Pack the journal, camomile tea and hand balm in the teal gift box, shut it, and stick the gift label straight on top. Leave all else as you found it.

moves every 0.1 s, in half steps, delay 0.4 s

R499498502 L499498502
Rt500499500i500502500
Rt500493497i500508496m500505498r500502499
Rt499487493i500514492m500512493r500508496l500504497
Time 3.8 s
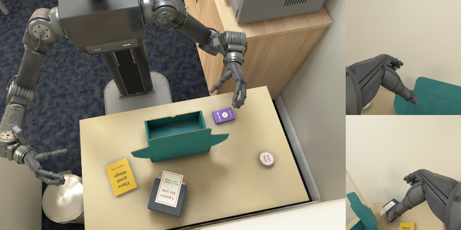C567 R409700294596525510518470406081t513490603i518589604m503590605r489590602l476588586e341730374 L534684343444539427439540568080t513510603i518411604m503411605r489410602l476412586e536737437

Rt500483488i500519487m500517488r500515490l499509493
Rt499486489m500512491r500516489l498515486
Ri500510491m500510492r500510492l498513488
Rt501496496i500504496r500507494
hold
Ri500498501m500500501r500501500
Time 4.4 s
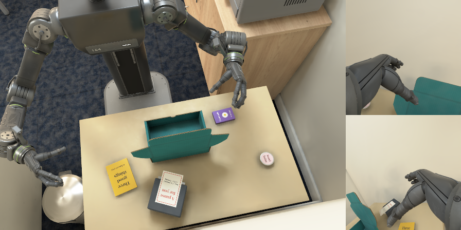C567 R409700294596525510518470406081t512477597i518601598m503601599r489598598l477590584e341730374 L534684343444539427439540568080t513510603i518411604m503411605r489410602l476412586e536737437

R507508500492492504500t500505505i500492506m500493505r500493506l501495505
R522522496482482512500t500511509i500487509m500488509r500488509
R536538490473466518500t500511508i500491506r500494504l501495505
R545546487467454524500t500508505i500495503m500495503r500495504
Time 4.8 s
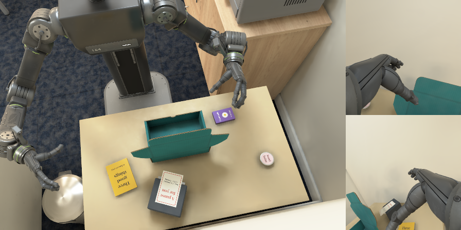C567 R409700294596525510518470406081t513469589i518610590m503610591r489610588l475601574e341730374 L534684343444539427439540568080t513510603i518411604m503411605r489410602l476412586e536737437

R549552485460446526500t500503503m500499500r500497502
R549550485458444527500t500508504i500492504m500496501e557458420
R549552488453444526500t500497498i500499501m500499501e544442421
R548552489451446525500t500501499i500502499m500501500e535430424
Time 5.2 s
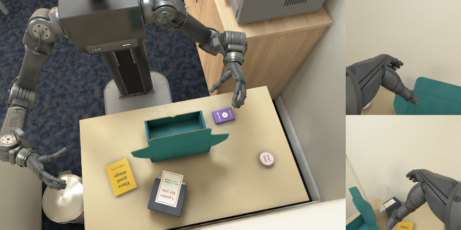C567 R411703293594531516527464411081t513477596i518599598m503600599r489601596l476596580e344731371 L534684343444539427439540568080t513510603i518411604m503411605r489410602l476412586e536737437

R546552493447448524500t500498499i500503499m500501501e530426431
R545552494444452525500e531428441
R544552499442456528500e528432449
R544552503439460529500e524438458
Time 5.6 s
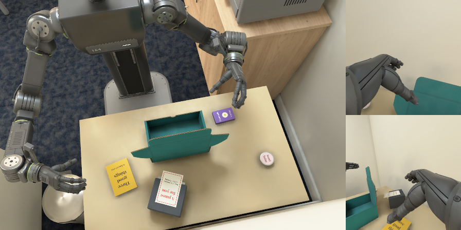C567 R419713291580549534557453433081t513484600i518594601m503597600r489598597l476595580e353725359 L534684343444539427439540568080t513510603i518411604m503411605r489410602l476412586e536737437

R543552508438464530500e515444467
R541552511438466530500e511456476
R542554517437468532500e508472484
R543554519437468532500
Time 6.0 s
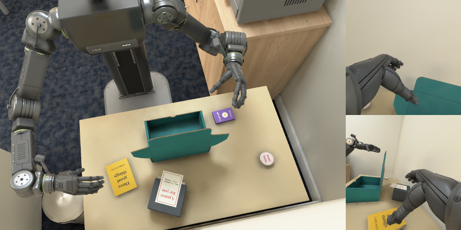C567 R427722290562570537579448468081t513482599i518597600m503598601r489598598l476595580e358714349 L534684343444539427439540568080t513510603i518411604m503411605r489410602l476412586e536737437

R543554522438470535500
R542556526439472536500
R537556528442472535500
R529554525447472532500
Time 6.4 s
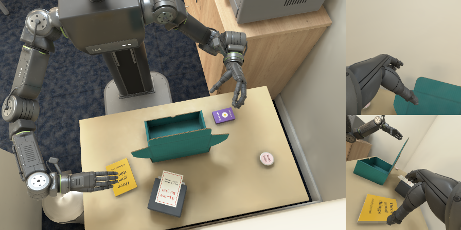C567 R433732291542589520590457501081t513482599i518597600m503598601r489598598l476595580e360707345 L534684343444539427439540568080t513510603i518411604m503411605r489410602l476412586e536737437

R518542520460478523500
R509524511475486515500
hold
hold
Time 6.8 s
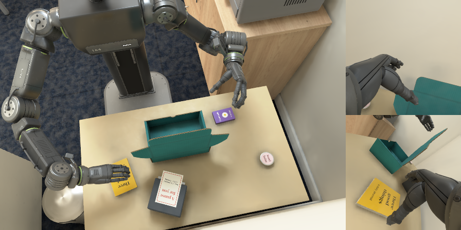C567 R440741294522597493594481528081t513482599i518597600m503598601r489598598l476595580e361706344 L534684343444539427439540568080t513510603i518411604m503411605r489410602l476412586e536737437

hold
hold
hold
hold
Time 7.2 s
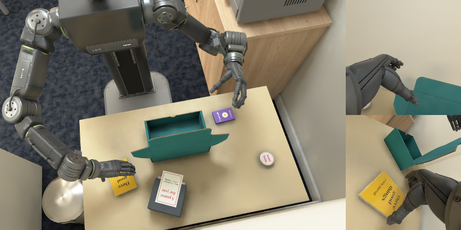C567 R442747295513596477592497539081t513482599i518597600m503598601r489598598l476595580e362706344 L534684343444539427439540568080t513510603i518411604m503411605r489410602l476412586e536737437

R498498503
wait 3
R499518502
R497536501
R497550501
R497552501502502501500
R499546502
R498538503
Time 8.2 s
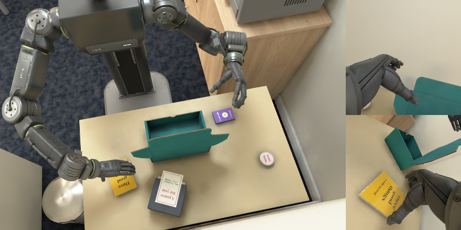C567 R442747295513596477592497539081t513482599i518597600m503598601r489598598l476595580e362706344 L534684343444539427439540568080t513510603i518411604m503411605r489410602l476412586e536737437

R499528504
R499516502
R499508502
R499504502
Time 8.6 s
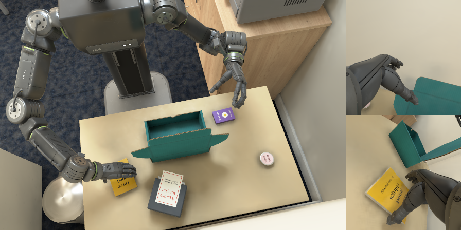C567 R442755295512597478592497539081t513482599i518597600m503598601r489598598l476595580e363710345 L534684343444539427439540568080t513510603i518411604m503411605r489410602l476412586e536737437

hold
Rt500503502i500497502m500496502r500497502l500498501
Rt500509504i500491505m500490504r500492505l500493505
Rt500512505i500488506m500487504r500488504l500490507
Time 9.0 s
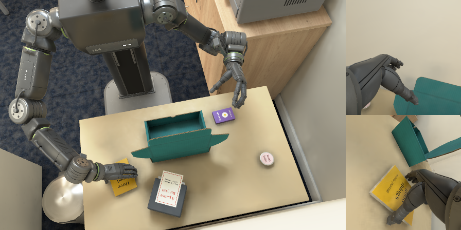C567 R442759295512597478592497539081t513482599i518597600m503598601r489598598l476595580e364711346 L534684343444539427439540568080t513510603i518411604m503411605r489410602l476412586e536737437

Rt500513503i500486503m500488502r500487502l500490506
Rt500503501i500499501m500502500r500495501l500496503
R497500501t500512503i500497501m500502500
Rt500523504i500493502m500499500
